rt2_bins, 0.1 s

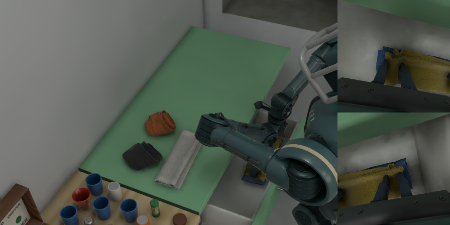R 383 -174 680, 17 4 -98, 18 -98 -1, 23. L 344 -16 679, 17 3 -99, 21 -98 0, 28. Base. Camera -313 1068 2174, 51 -52 -68, -76 -64 -8

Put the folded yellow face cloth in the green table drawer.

0 128 126 128 127 128 128 181 127 130 128 129 129 128 161 128 128 128
